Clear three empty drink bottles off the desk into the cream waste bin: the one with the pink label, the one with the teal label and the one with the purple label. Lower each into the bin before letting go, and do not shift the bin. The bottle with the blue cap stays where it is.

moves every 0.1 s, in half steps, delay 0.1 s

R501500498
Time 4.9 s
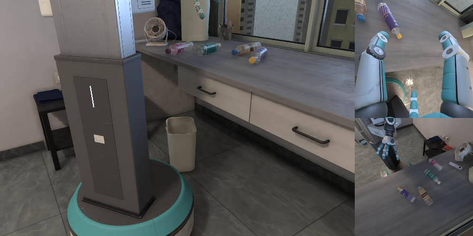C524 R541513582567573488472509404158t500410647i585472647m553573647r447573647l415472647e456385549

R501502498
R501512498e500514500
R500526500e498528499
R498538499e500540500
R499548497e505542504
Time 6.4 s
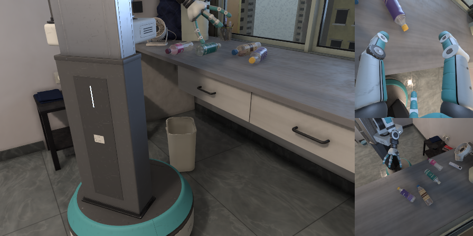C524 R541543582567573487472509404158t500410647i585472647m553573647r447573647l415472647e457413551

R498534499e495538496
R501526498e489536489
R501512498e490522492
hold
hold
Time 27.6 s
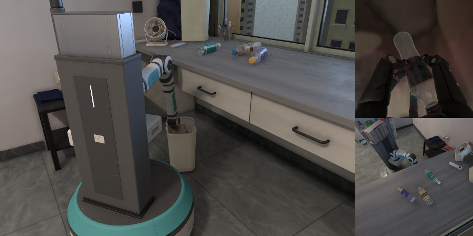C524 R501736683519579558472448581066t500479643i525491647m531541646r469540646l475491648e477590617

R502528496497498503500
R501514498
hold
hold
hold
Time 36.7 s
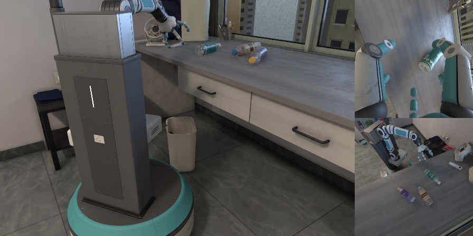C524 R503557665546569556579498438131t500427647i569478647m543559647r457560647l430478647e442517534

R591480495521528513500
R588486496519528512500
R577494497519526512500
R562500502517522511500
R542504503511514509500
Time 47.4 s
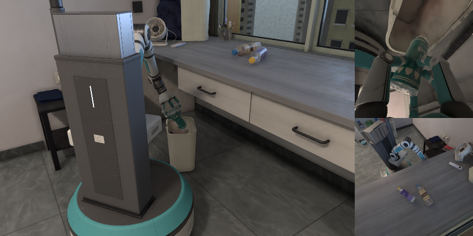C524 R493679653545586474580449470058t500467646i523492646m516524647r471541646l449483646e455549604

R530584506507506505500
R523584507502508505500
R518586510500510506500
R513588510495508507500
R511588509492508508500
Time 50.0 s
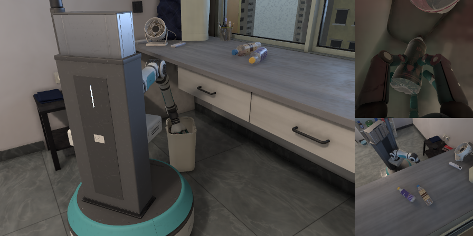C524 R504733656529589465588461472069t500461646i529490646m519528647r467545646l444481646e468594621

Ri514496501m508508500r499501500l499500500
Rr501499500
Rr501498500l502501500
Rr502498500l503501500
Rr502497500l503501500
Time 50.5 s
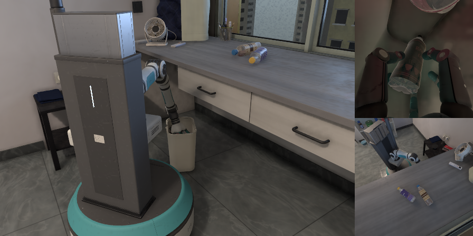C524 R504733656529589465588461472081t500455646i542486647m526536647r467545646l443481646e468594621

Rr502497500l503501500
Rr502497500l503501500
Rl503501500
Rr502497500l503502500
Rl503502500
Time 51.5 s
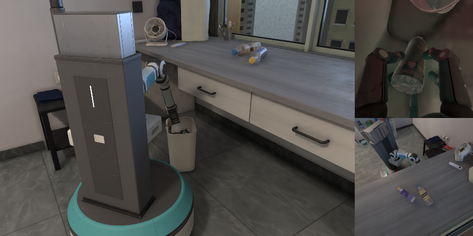C524 R504733656529589465587461471075t500455646i542486647m527536647r472538647l452484646e468594621

R490450502503512493500l503501500
R487424501507512488500
R486408498510508487500l504501500
R485402494511502489500
R489398491510496491500
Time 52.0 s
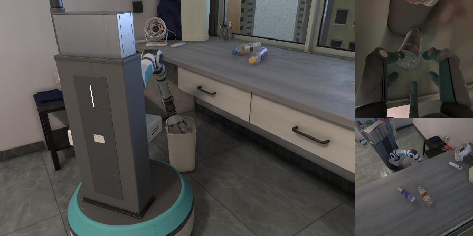C524 R500713656535589469580455461074t500455646i542486647m527536647r473537647l456485646e463574617

R488398488508492492500
R486402488505490493500
R483410489502490494500
R482426490498492495500
R483446495495496496500
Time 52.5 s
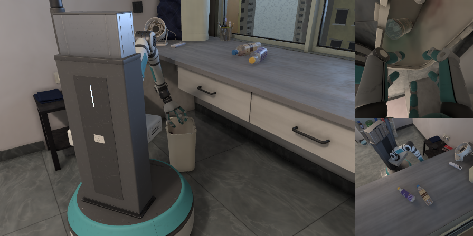C524 R496688653543587477581452466074t500455646i542486647m527536647r473537647l457486646e457552606

R488466497
hold
R501496498500500500500
hold
hold
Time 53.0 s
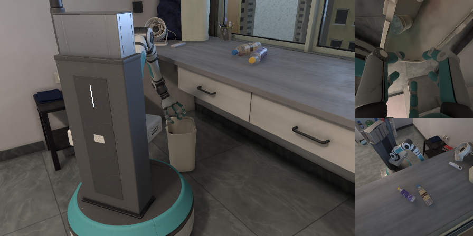C524 R495683653544587476580450467074t500455646i542486647m527536647r473537647l457486646e455550604

R480470496498494499500t500496500i504499500m502503500r498503500l497499500
R457438493499488497500t500492500i508498500m504506500r496506500l493498500
R445418492500484496500t500489500i510497500m506509500r494508500l490497500
R442414489497482497500t500489500i511496500m507510500r493509500l489497500
R443410487497482497500t500489500i512496500m507510500r493510500l488496500
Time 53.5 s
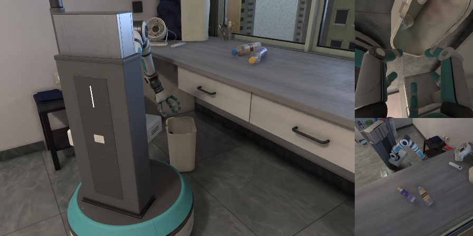C524 R484668651548585480582448478093t500445646i551483647m532544647r468544647l448483646e448539595

R444406483500482496500t500489500i512496500m507510500r493510500l488496500
R447404482500482496500t500488500i512496500m507510500r493510500l488496500
R452404480500484496500t500488500i511497500m507510500r493510500l489496500
R458402476500484496500i508498500
R461400473500486494500
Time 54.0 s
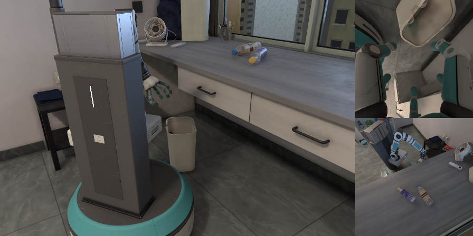C524 R470641646555583489583444492128t500428646i568478647m542558647r458558647l432478647e440525574

R468400472502486494500
R474400470502486494500l499500500
R481396468502488494500
R486396470502488494500
R496394474504488495500
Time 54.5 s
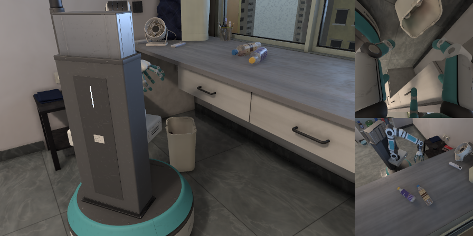C524 R463613638560580499580440501131t500427646i569478647m543559647r457559647l430477647e441518549

R507394479504488495500
R521394487504490495500
R535398495502490496500
R552406500499492497500
R567416506500494500500
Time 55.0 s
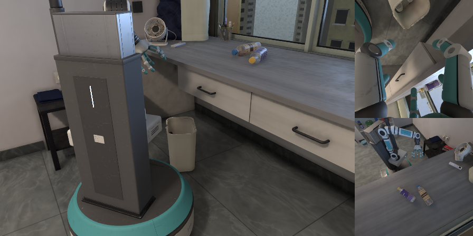C524 R470585636562578508578437507131t500426646i569478647m543559647r457559647l430477647e443517532

R579426509500494500500
R588434508500496500500
R593440506499496502500
R597446501501494503500
R600454494504494502500
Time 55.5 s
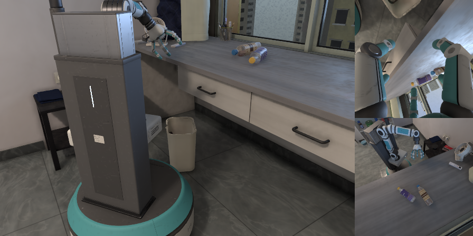C524 R494568638560579511579439512131t500426646i569478647m543559647r457559647l430477647e442518531

R600460488506494502500
R602464484506492502500
R602466478508490501500
R603472471510490502500
R603476467510490502500
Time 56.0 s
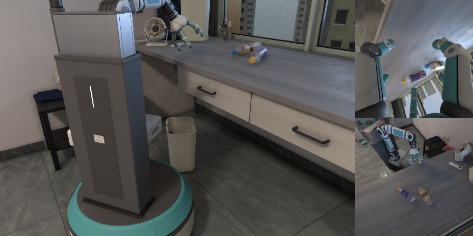C524 R522558634556580520579441514131t500426646i569478647m543559647r457559647l430477647e440518531

R602478464511488500500
R601480460513488501500
R601484455513490501500
R599486455513490499500
R598486452513490499500
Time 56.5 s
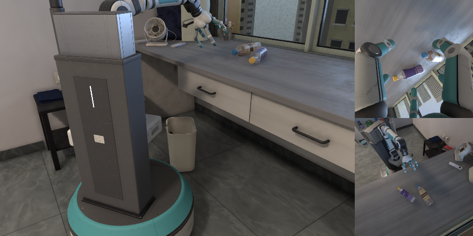C524 R553553622551578537579440516131t500426646i569478647m543559647r457559647l430477647e441517536

R599488450513490501500
R600492453514488502500
R600494453514486502500
R599496450515486500500
R596500451517486501500
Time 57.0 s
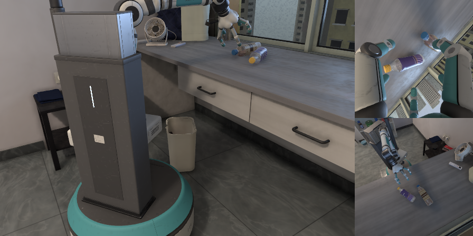C524 R577551611545573551578440517131t500426646i569478647m543559647r457559647l430477647e455518542

R589508457519482501500
R579514466519482501500
R556514480513486499500
R530510491509490499500
R510504498
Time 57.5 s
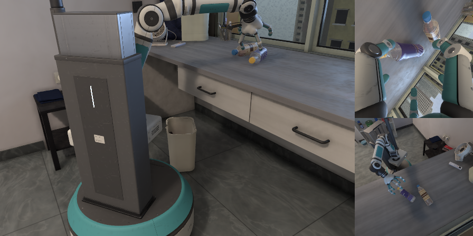C524 R595554604535566567577439520131t500426646i569478647m543559647r457559647l430477647e474523543

hold
hold
hold
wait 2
R497498501
hold
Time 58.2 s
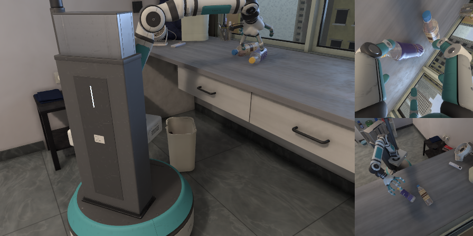C524 R596555604535566567577439520131t500426646i569478647m543559647r457559647l430477647e474523543

R497498501
hold
hold
hold
R509518515500502500500
R518540529500504500500
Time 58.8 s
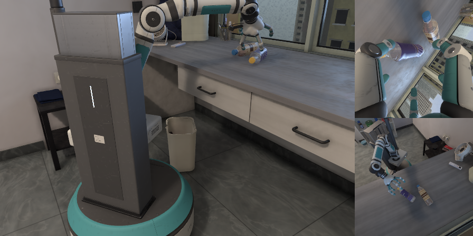C524 R596556605536565567577439519131t500426646i569478647m543559647r457559647l430477647e475524543

R520552534
R517548531500502500500
R516544528
R514538523
R511532520
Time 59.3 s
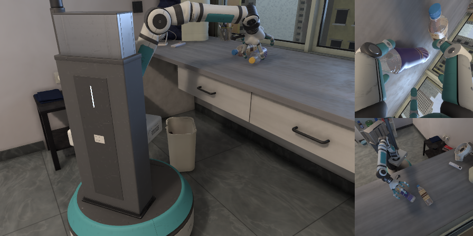C524 R601569614536566566577439518131t500426646i569478647m543559647r457559647l430477647e480526547

R508526516
R502514510
hold
hold
hold
hold
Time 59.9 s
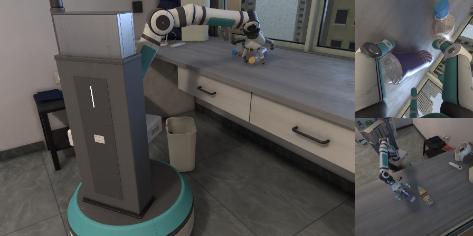C524 R603573616536566566577439518131t500426646i569478647m543559647r457559647l430477647e482527548

hold
R499498497
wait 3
R499500497t500504500i497501500m499498500r502497500l503501500
R499504497t500508500i494502500m497495500r504495500l507502500
R498506499t500511500i491503500m495493500r506492500l510503500
R498508499t500510500i490503500m494491500r506491500l511504500
R498508499i489503500m494491500r507491500l511504500
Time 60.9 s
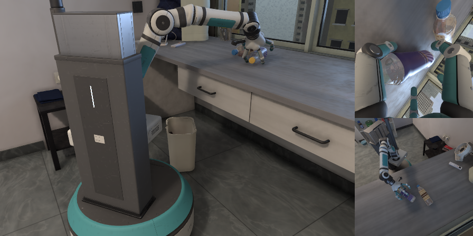C524 R603574616536566566577439518116t500435646i563480647m540554647r461554647l438480647e482527548

R498508499t500504500i489503500m494491500r507490500l511504500
R498506499t500504500i489504500m493491500r507490500l511504500
R498506499t500505500i489504500m493491500r507490500l511504500
Rt500493501i489504500m493491500r507490500l498499500
Ri488504500m493490500r507490500
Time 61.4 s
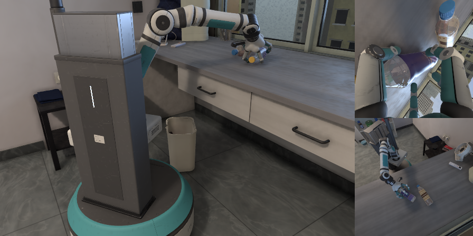C524 R602577616536566566577439518088t500444646i547485647m530541647r471540647l452486647e482527548

Ri488504500m493490500r507490500
Ri488504500m493490500r507490500
R500504500t500492500i488504500m493490500r507490500l499499500
Ri488504500m493490500r507490500
Rm493490500
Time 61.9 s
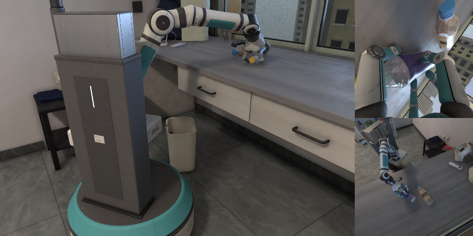C524 R603576616536566566577439518067t500442647i532490647m520527647r480527647l446483647e482527548

Rt500500499i496501499m497497499r502497499l501500500
Rt500506499i492503495m495495496r505494496l507502499
Rt500510499i487505493m492490493r508489493l512504498
Rt500511499i483506492m490487492r510486492l515505497
Rl513504498
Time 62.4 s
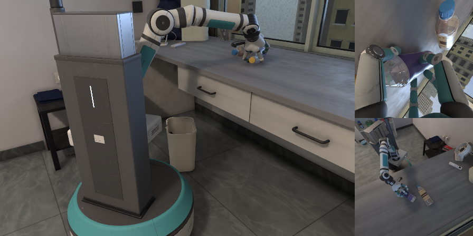C524 R603576616537565566577439518063t500444646i530489647m519525647r482525647l450484646e482527548

R499502497
R497488497i484507493m491488494
R496468494
R494444493r510488494
R495426491i484508493m496494498r510488494l513501499
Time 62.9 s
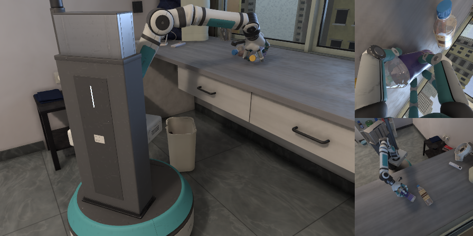C524 R602570615536566566577439518056t500447646i529489647m515520644r482524646l450486646e481527547

R495414491
R493412491i485508493m498496499l513500498
R493418491
R495430491
R496460494
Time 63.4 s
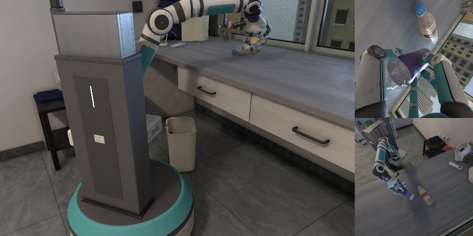C524 R601550613536566566577439518055t500447646i529489647m515520645r483524647l451486646e482527547

R496486498
Rm498497499r508488494l513499498
hold
R493498501
R466500510500492500500
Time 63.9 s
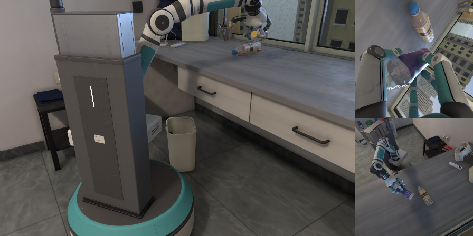C524 R601547613536566566577439518055t500447646i529490647m514520645r482524647l451485646e481527547

R433500520499484502500m499497499l514498497
R411500526499478502500
R402502528498476504500
R399502529498476504500
R396502530498476504500
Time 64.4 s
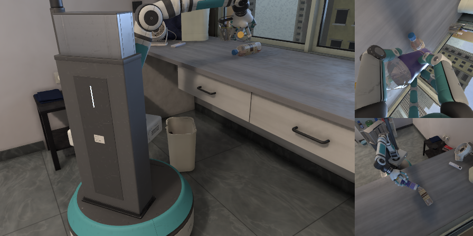C524 R577548620522567571573441533055t500447646i529490647m514520645r482524647l451485646e468521545

R397504529501474503500
R399504529499474502500
R400504527498476504500
R398506527498476504500
R398508527498474504500l514497497
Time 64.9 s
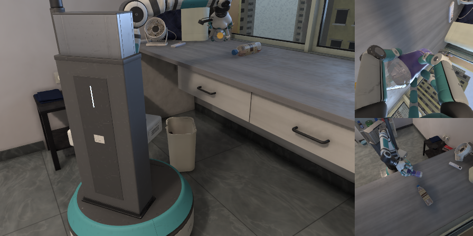C524 R548550628504568573565443550055t500447646i529490647m514520645r482524647l451485646e453518542

R398508527499474502500
R399508525497474501500
R399506525497474501500
R399506525497474503500
R399508525497474503500
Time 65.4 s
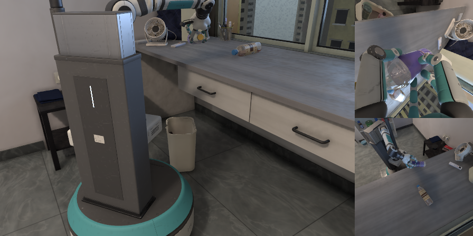C524 R519552635485569571552445565055t500447646i529490647m514520645r482523647l451484646e443517537

R400508526497474503500
R399510525497474503500
R399516523493472501500t500507499i484508492m500498499r508488494
R403524520492472499500
R405538519488474497500
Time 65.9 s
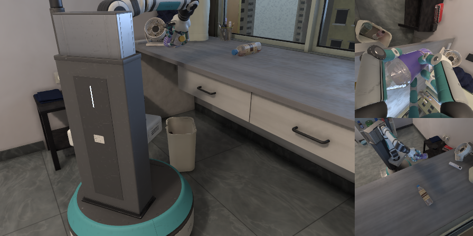C524 R488558642467574559532449580055t500447646i529490647m514520644r482523647l451484646e438518533

R411550517483474493500
R420562514480478490500
R430572512480482485500
R440584508482484482500
R449590507481488477500
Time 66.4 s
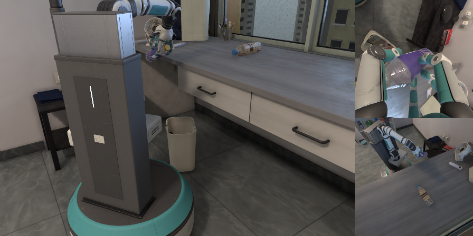C524 R470576645468586541512461591055t500447646i528490647m514520644r482523647l451484646e440518531

R458594506483490473500
R466596508483490469500
R476598510483492469500
R484596513483492469500
R494592515483492469500
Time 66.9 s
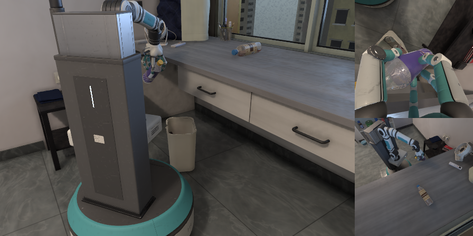C524 R462603648492597523494476597055t500447646i528490647m514520644r482523647l451484646e443517538

R502590516480492470500
R509588521479492472500
R514588523480492470500
R517586522478494469500
R520582526479494472500
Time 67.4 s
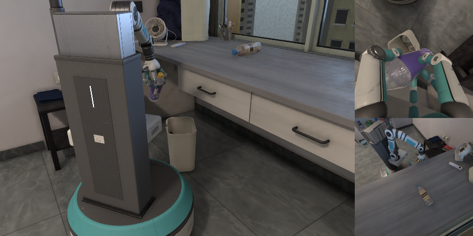C524 R465628653519598504483500599055t500447646i528490647m514520644r482523647l451484646e445521560

R527582529479494472500
R534582527478492469500
R540580528478492469500i484507493l514498498
R549578527479494472500
R563574526478496474500
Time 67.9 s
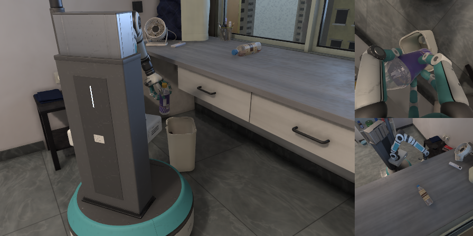C524 R476651661546588486481525595055t500447646i528490647m514520644r482523647l450484646e444534589

R573568522478496476500
R578556515482498480500
R575540507485500483500
R558522502489500489500
R538510498493500495500
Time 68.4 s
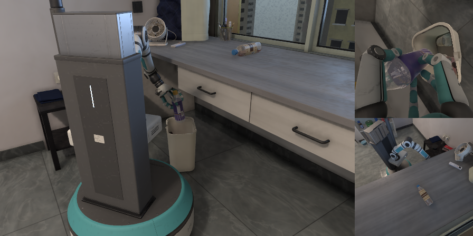C524 R495665665560575473485544589055t500447646i528490647m514520644r482523647l450484646e450550605

R519502497
hold
hold
hold
R506526502498490504500
R510556506496482509500i484506493l515499498
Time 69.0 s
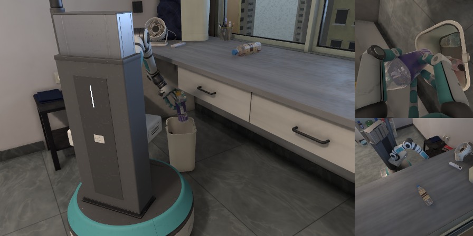C524 R497666665561575472485545588055t500447646i528490647m514520644r482523647l450484646e451552607

R516576509494478515500
R517582511495474517500
R517588511495472517500
R515588511494472515500
R511588511494472515500
